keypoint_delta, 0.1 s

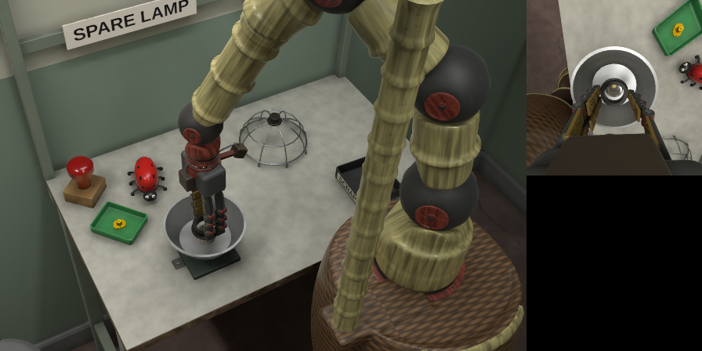R -75 1126 908, 1 100 0, -56 1 83, 55. Camera 1241, 3 74 68, 100 -4 0

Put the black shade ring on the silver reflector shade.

R500502500497500504503499497
